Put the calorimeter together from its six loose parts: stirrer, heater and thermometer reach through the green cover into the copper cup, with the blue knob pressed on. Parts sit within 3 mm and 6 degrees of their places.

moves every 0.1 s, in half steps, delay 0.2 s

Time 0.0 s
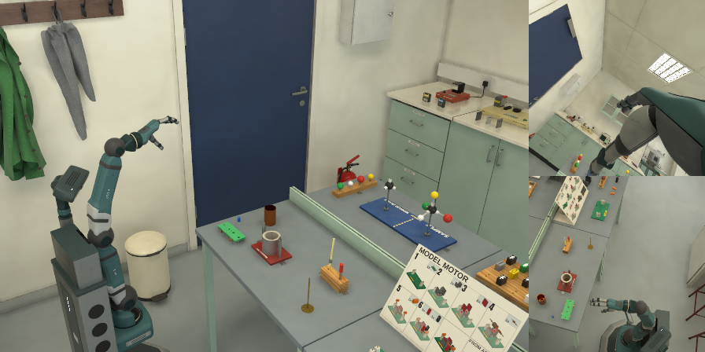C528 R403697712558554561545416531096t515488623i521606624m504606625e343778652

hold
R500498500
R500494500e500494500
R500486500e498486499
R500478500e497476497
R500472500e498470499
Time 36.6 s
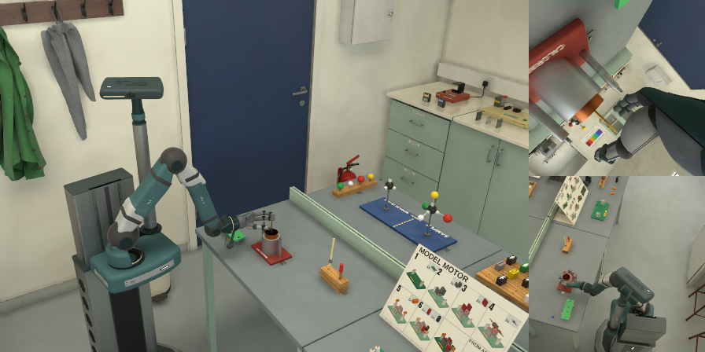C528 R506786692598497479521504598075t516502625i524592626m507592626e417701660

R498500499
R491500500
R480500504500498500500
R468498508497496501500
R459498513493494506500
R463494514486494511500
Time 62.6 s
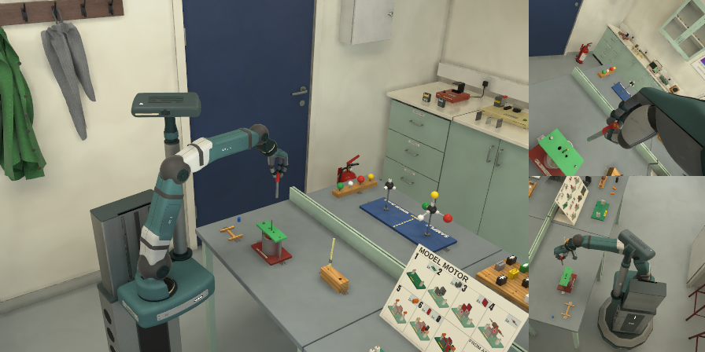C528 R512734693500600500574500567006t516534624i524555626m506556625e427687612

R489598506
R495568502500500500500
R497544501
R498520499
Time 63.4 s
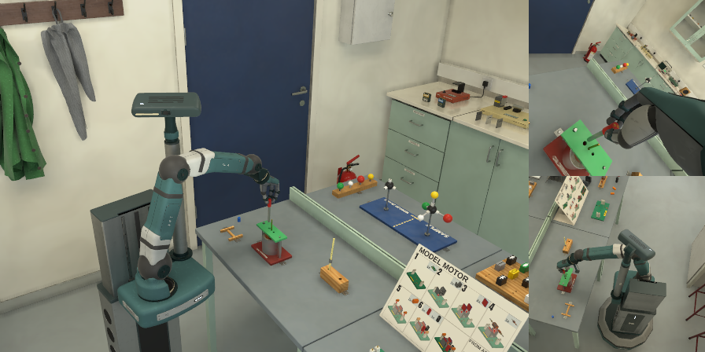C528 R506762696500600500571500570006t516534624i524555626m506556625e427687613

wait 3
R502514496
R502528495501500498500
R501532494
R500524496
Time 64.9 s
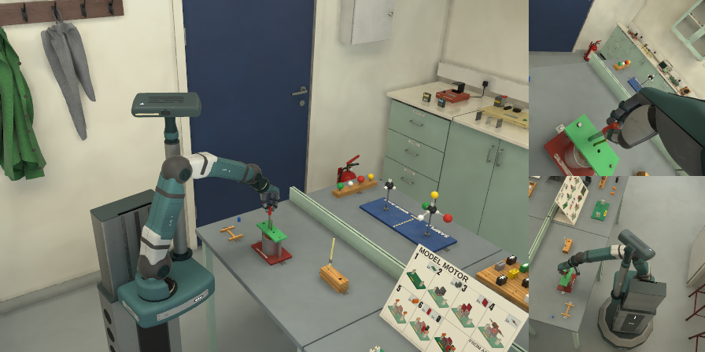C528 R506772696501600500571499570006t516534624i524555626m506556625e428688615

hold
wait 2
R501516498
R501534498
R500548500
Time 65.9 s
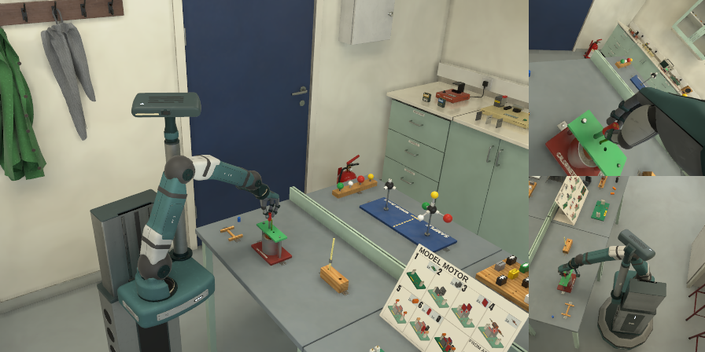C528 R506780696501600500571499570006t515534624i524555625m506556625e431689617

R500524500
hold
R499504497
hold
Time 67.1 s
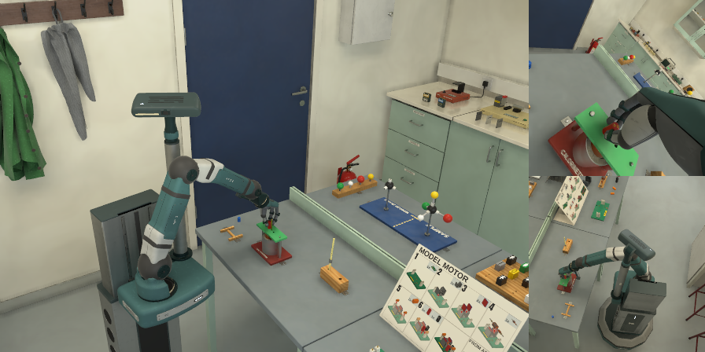C528 R506789695501600500571499570010t515532624i525556626m506558625e433691620

Rt500498500i499506500m500505500
Rt500501500
hold
R500496500
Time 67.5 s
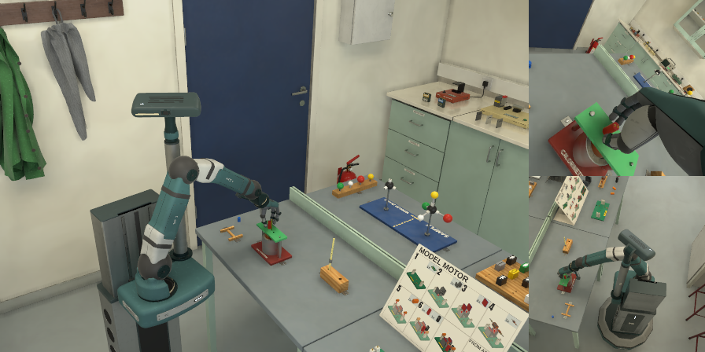C528 R506789695501600500571499570026t515526624i524567625m506567625e433691620

R500480500
R500460500
R498444499
R500436500
R500446500
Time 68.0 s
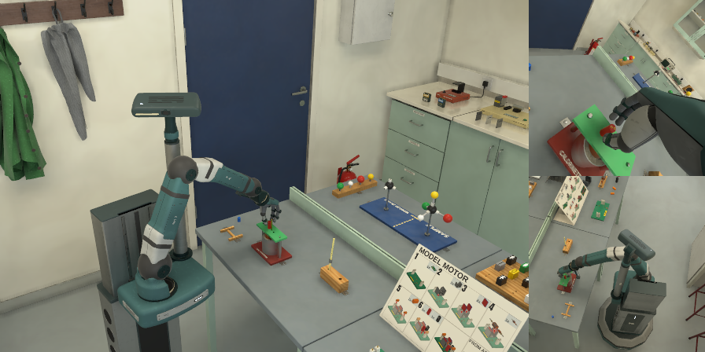C528 R506785695501600500571499570025t515527624i524567626m506567625e432690618

R500464500
R500482500
hold
hold
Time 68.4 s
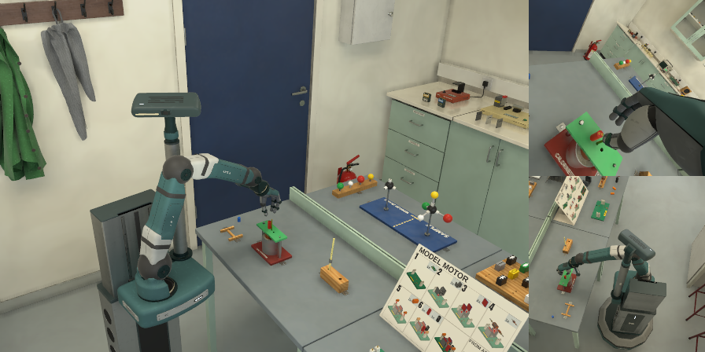C528 R506775695501600500571499570025t515527624i524567626m506567625e429688616

hold
hold
hold
R500502500
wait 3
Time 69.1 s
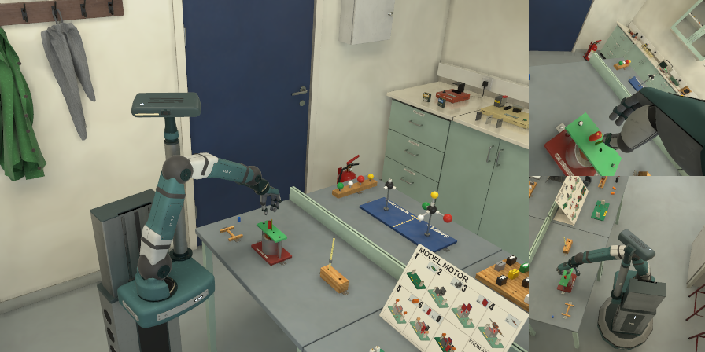C528 R506774695501600500571499570025t515527624i524567626m506567625e429688615

B497500500
B489500500
B476500500
B463500500
B452500500
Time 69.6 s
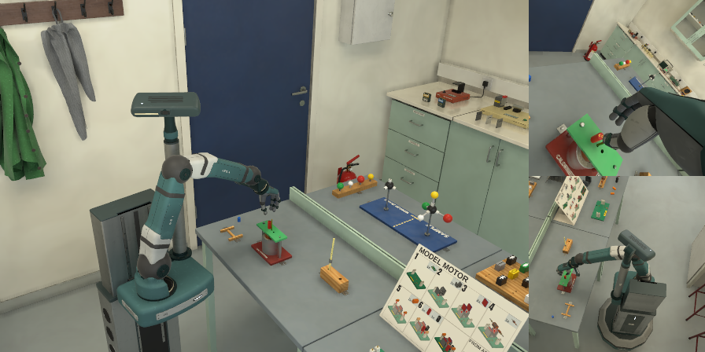C528 R505774697501600500571499570025t515527624i524567626m506567625e428688617

B444500500
B437500500
B433500500
B431500499
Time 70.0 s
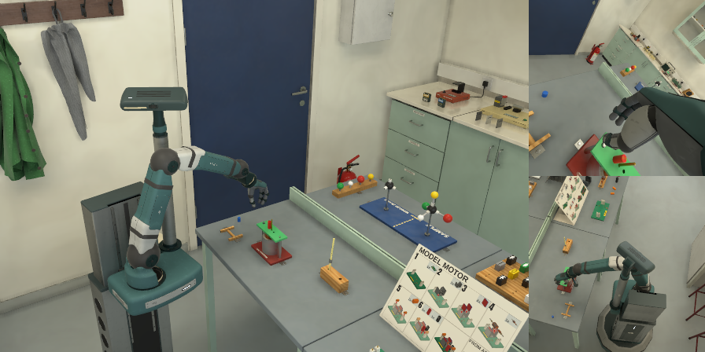C528 R491774713501600500571499570025t515527624i524567626m506567625e416688630

B433500499
B438500500
B445500500
B455500500
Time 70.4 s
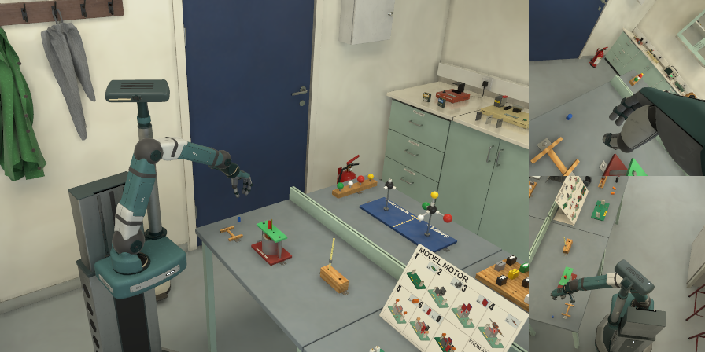C528 R473774733501600500572499570025t515527624i524567626m506567625e398688651

B466500500
B478500500
hold
hold
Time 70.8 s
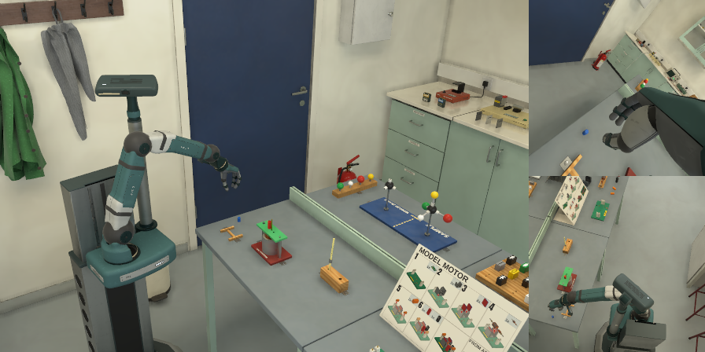C528 R462774747501600500571499570025t515527624i524567626m506567625e385688666

hold
hold
hold
hold
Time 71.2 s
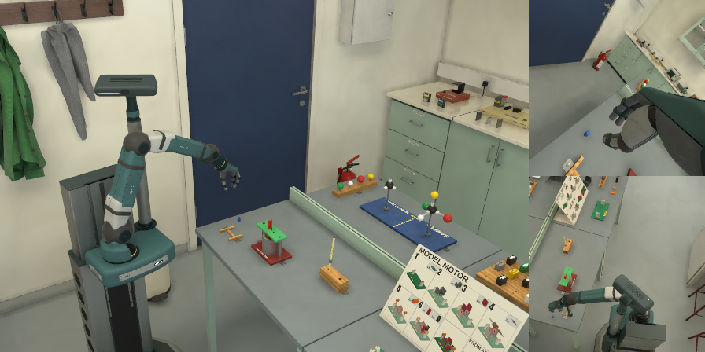C528 R461774747501600500572499570025t515527624i524567626m506567625e384688667

R503502499t500499500i500501500m500501500
R506518505
R513540510
R524568515500502500500
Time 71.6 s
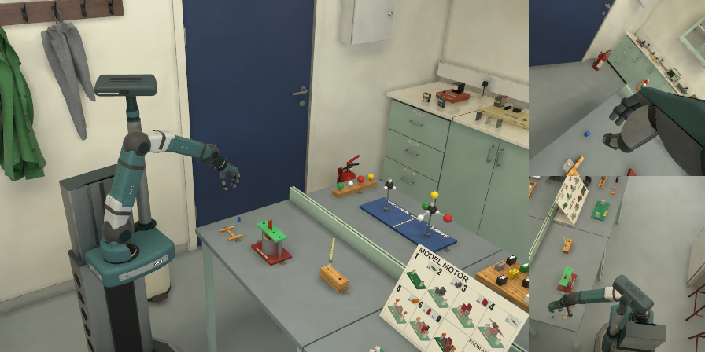C528 R461774747501600500572499570026t515526624i524567626m506567625e384688667

R531588518
R533600519500502500500
R531598518500502500500
R525578513
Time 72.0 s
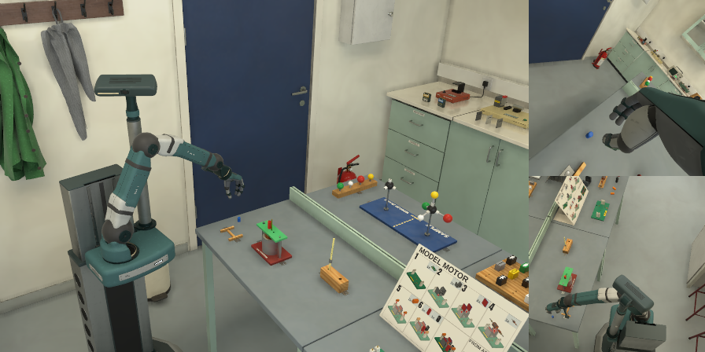C528 R466789751501600500572500569027t515526624i524568626m506568625e391693674

R516558507500502500500
R505548502
R500550500
R500548500
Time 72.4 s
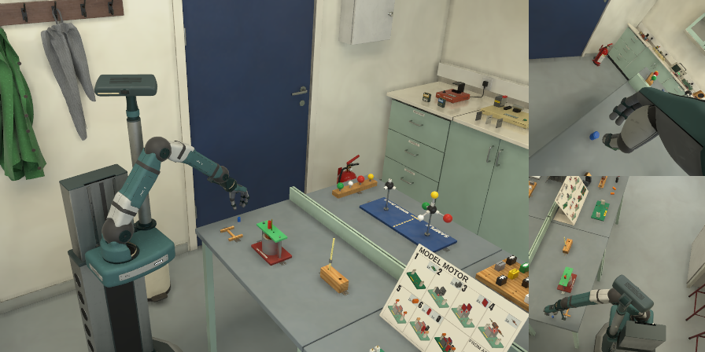C528 R471804753500600500573501568027t515526624i524568626m506568625e399700681

R500542500
R500538500
R500536500
R498534499
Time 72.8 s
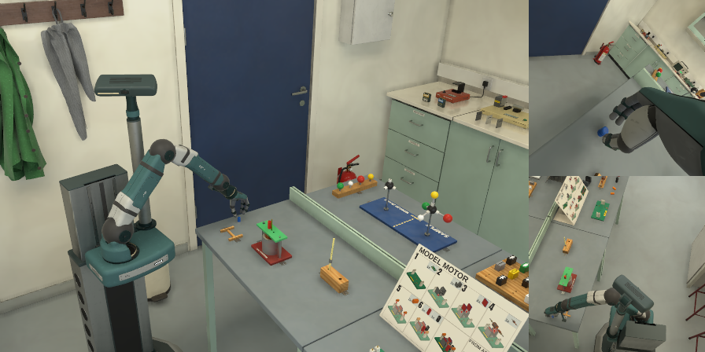C528 R471813753500600500573500568027t515526624i524568626m506568625e403704685

R498526499
R498514499
R500504500
hold
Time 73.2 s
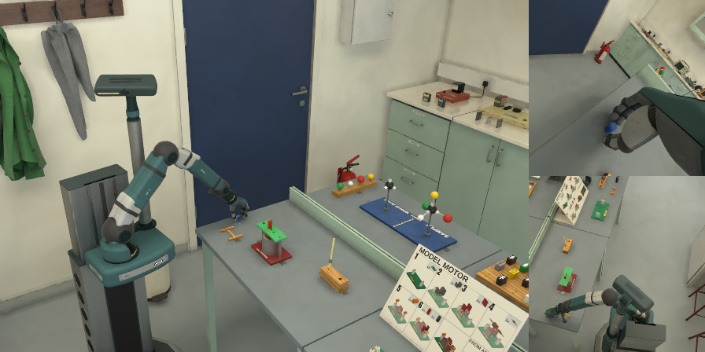C528 R471820753500600500573500568027t515526624i524568626m506568625e405707687

hold
Rt500505500i500494500m500495500
R500500500
Ri500494500m500495500
Rt500504500i500494500m500495500
Rt500503500i500494500m500495500
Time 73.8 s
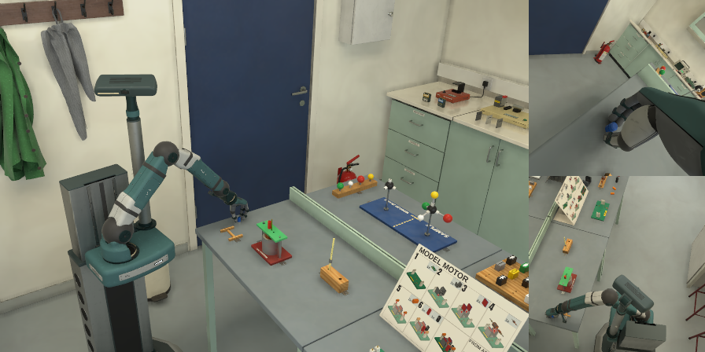C528 R471820753500600500573500568018t515530624i524563626m506564625e405707687

Rt500504500i500494500m500495500
Rt500504500i500494499m500495500
Rt500499500i500498499m500495500
Rt500501500i500498500m500499500
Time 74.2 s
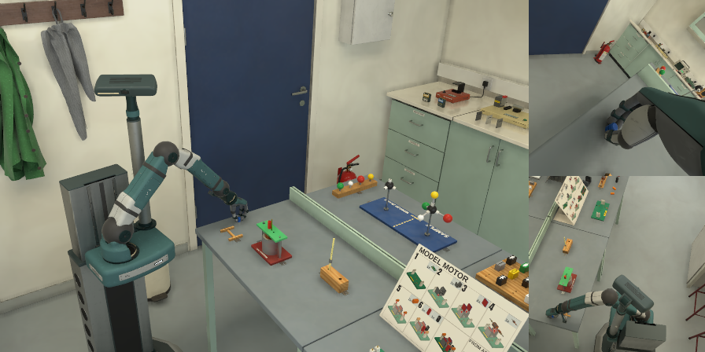C528 R471820753500600500573500568010t515533624i524557626m506558625e405707687

Rt501509497i499496498m500498498
Rt501516495i498493498m500496497
hold
R501490498t501513496
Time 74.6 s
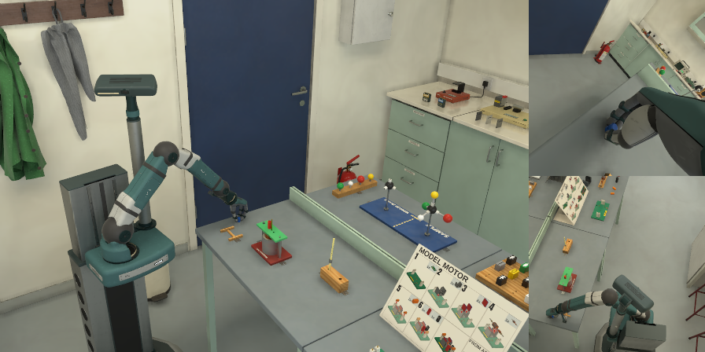C528 R471820753500600500573500568007t515533624i524555626m506557625e405707687

R503476499i498492497m499494497
R511456490500504500500
R525438474500508500500
R539422456500512500500
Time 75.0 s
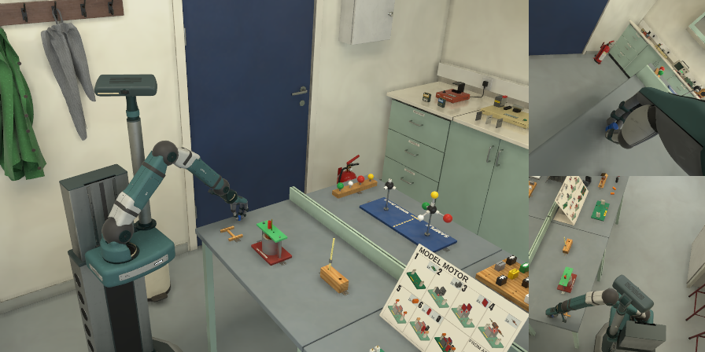C528 R471817753500600500573500568006t515535624i524555626m506557625e405706686

R549412443500514500500
R554408434500516500500
R558412425500516500500t503513496
R561418418500518500500t503515495i498492497m500493497
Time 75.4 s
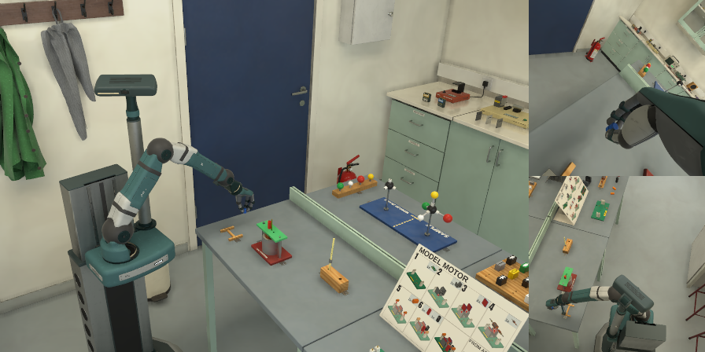C528 R480801744500600500579500562006t514535624i524555626m506557625e402700679

R561426411500520500500t503516495i498491497
R562434405500520500500t503517494i498490496m500492497
R561444398498520499500
R558454390497522501500m499492496
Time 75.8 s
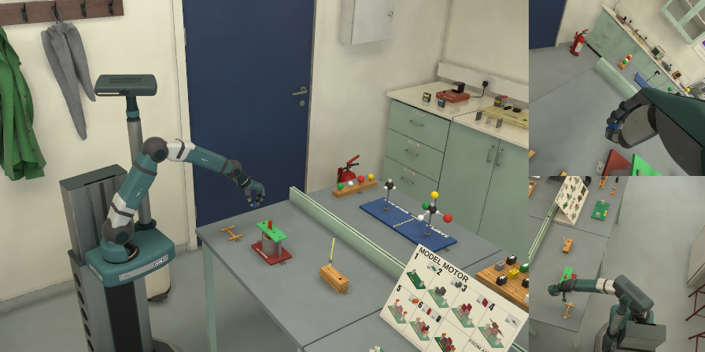C528 R491784728500600501586499550006t515535624i524555626m506557625e400695670

R556464385500524500500
R549474390500522500500
R540484402498518499500
R529492421498514499500
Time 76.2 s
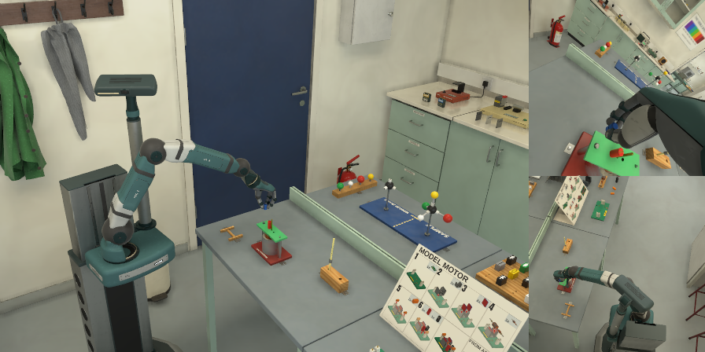C528 R503776706500600501593500536005t515535624i524554625m506556625e400693662

R518496445500510500500
R510498467500506500500
hold
hold
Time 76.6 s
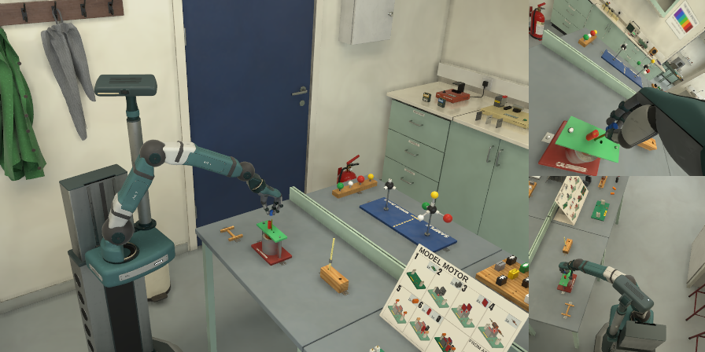C528 R508774693500600500596500528005t515535624i524554625m506556625e401693658

hold
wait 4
R500508500
R499516502
R499518502
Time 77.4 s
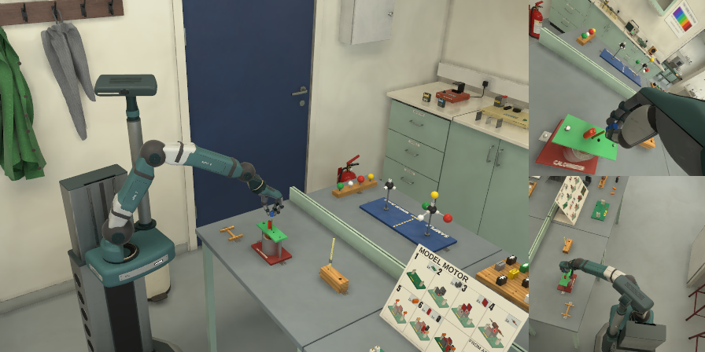C528 R508774692500600500596500527005t515535624i524554625m506556625e401693657

R500518500
R500516500
R500514500
R500508500
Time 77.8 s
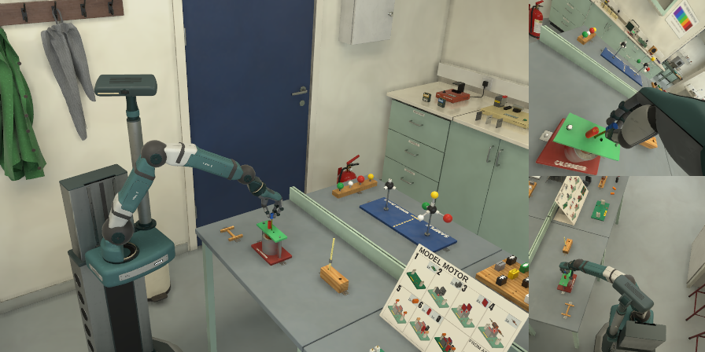C528 R508777692500600500596500527005t515535624i524554625m506556625e402694658

hold
hold
hold
hold
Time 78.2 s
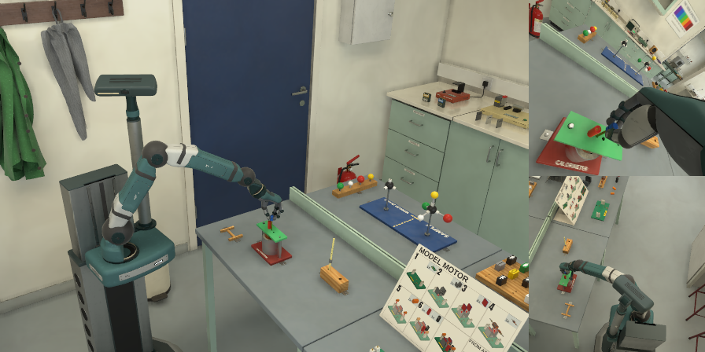C528 R508779692500600500596500527005t515535624i524554625m506556625e403694658

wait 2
R500510500
R500518500
R500520500
R498518499
R498518499
hold
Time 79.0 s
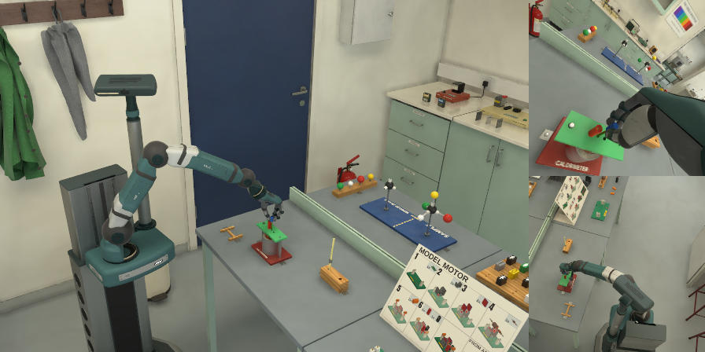C528 R508781692501600500596499527005t515535624i524554625m506556624e403694658

hold
R498510499
R498502499
R500498500
R500494500
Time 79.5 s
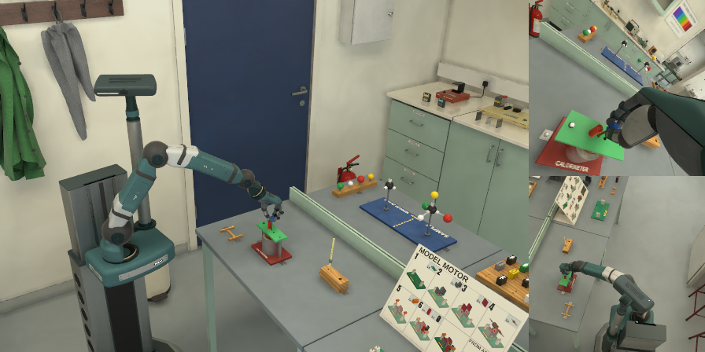C528 R508781692501600500596499527005t515535624i524554625m506556624e403694658

R500498500
R500504500
Rt504517494
hold
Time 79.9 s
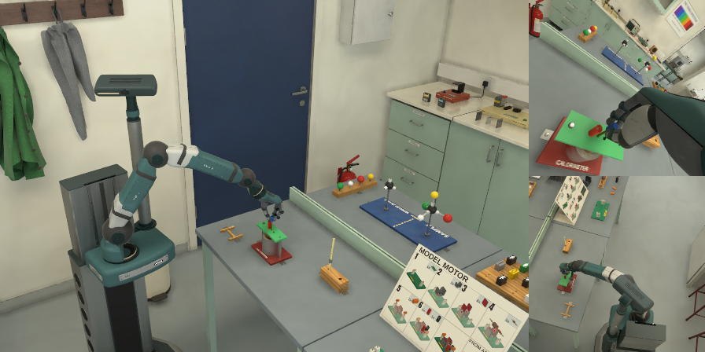C528 R508780692500600500596500527005t515535624i524554625m506557625e403694658

hold
Rt502509497i498495498m500496498
Rt499500500i500499500m500499500
Rt500498500i500502500m500502500
Rt500496500i500504500m500505500
Rt500493500i501511499m500509500
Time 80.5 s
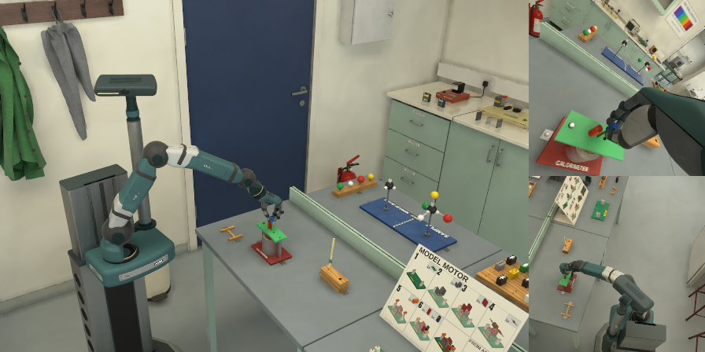C528 R508781692500600500596500527007t515534624i525555626m506557625e403694658

Rt500493500i501512500m500510501
Rt500497500i499508500m500505501
Ri499502500
R498488499
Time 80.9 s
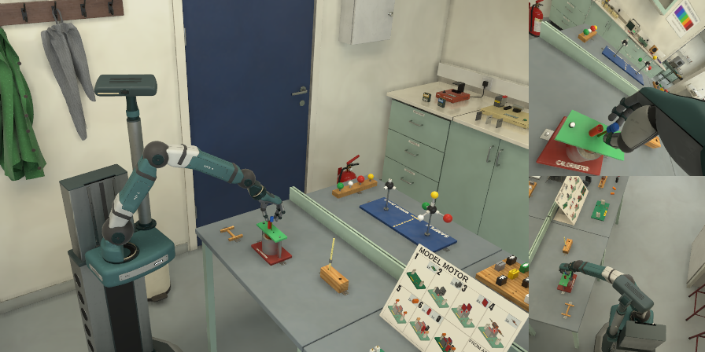C528 R508781692500600500596500527024t515527624i525565625m506566625e403694658

R498470499
R503458497499496497500
R511460494494492493500
R517472490492488488500m501500500
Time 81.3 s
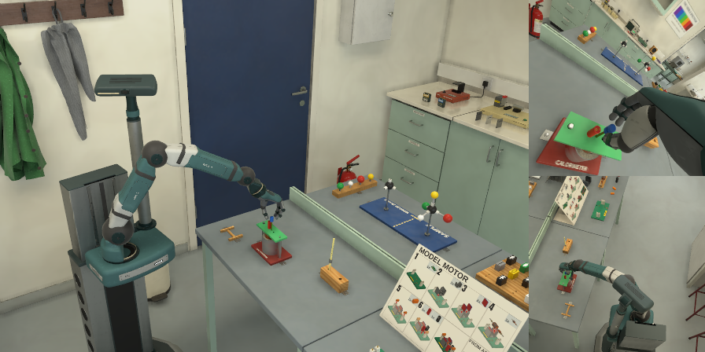C528 R508777692500600500596500527024t515527624i524566625m506566625e402694658

R523484488491486485500
R532488483486482478500
R541492477480476471500
R548492471473472466500
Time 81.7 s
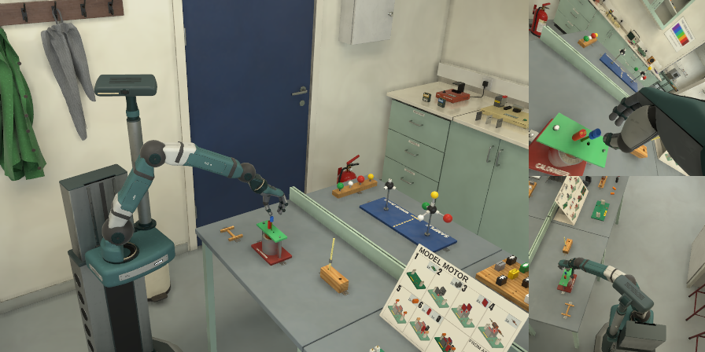C528 R512772690509599495593493536023t515527624i524566625m507566625e401693657

R552494466469470462500
R554496463465472460500
R554498463464474462500
R553500460463478461500
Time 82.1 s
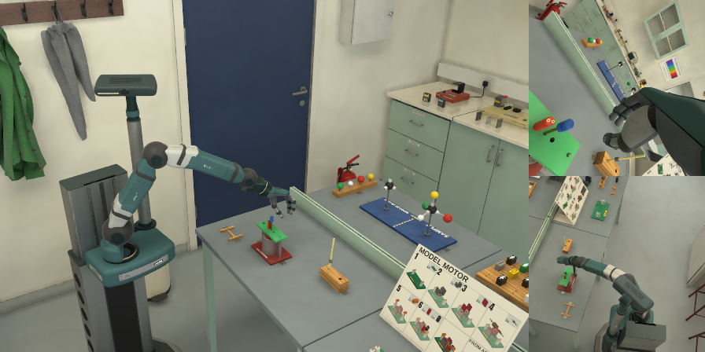C528 R524770684535591480581481556023t515527624i524566625m507566625e403694656

R554502458461480461500
R553504456458482462500
R553506454455486463500
R552508453455488463500
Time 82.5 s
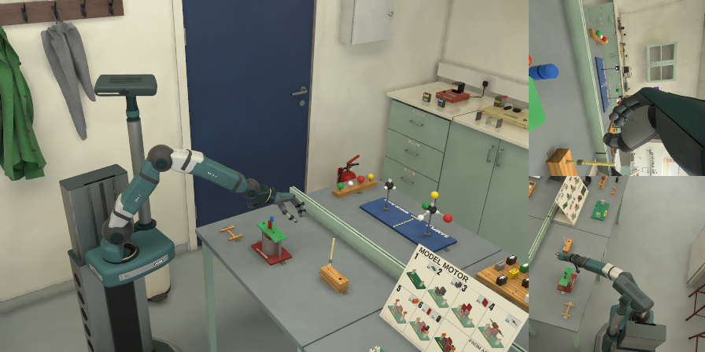C528 R536770675562571466565479573023t515527624i524566625m507566625e408697655

R552508451455490463500
R551512450455494463500
R551516450455496464500
R545522454457500470500
